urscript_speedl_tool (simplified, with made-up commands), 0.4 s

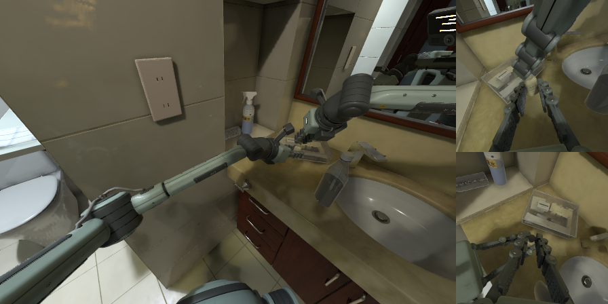R 256 273 449, 7 77 63, 99 0 -10, 15. L 249 330 454, 78 41 48, 52 0 -85, 24. Camera 1116, 0 59 81, 100 0 0

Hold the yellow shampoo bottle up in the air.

right: speedl(in_tool([0.003, 0.002, 0.009, 0.00, -0.43, -0.01]), a=5)
right: rq_move(232)
left: speedl(in_tool([0.000, 0.000, 0.000, 0.00, 0.00, 0.00]), a=5)
left: rq_move(222)
